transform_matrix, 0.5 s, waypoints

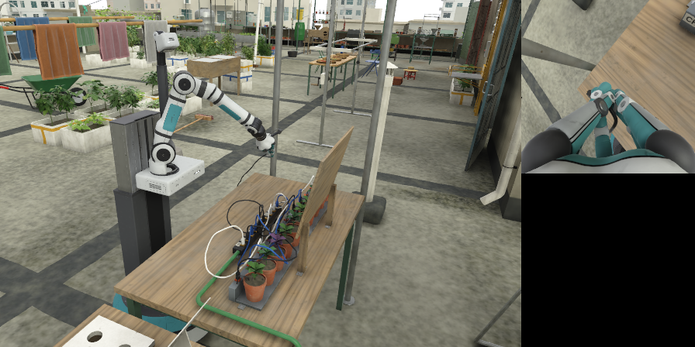R 467 439 223, 18 61 -77, -21 -74 -64, 13, tips 0 9 142, 6 16 146, -11 12 143, -16 -7 146, 0 -5 148. Base. Camera 1231 -1438 983, -37 84 -40, 91 42 3
matrix: 0.960 -0.213 0.180 0.467 -0.279 -0.738 0.615 0.439 0.002 -0.640 -0.768 0.223; gripper: 0.013; thumb: 0.000 0.009 0.142; index: 0.006 0.016 0.146; middle: -0.011 0.012 0.143; ring: -0.016 -0.007 0.146; little: 0.000 -0.005 0.148
base: 0.000 0.000 0.000

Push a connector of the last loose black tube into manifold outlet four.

matrix: 0.960 -0.214 0.180 0.467 -0.280 -0.738 0.614 0.439 0.002 -0.640 -0.768 0.270; gripper: 0.027; thumb: 0.000 0.021 0.134; index: -0.027 0.009 0.126; middle: -0.011 -0.015 0.126; ring: 0.015 -0.021 0.126; little: 0.027 0.010 0.126
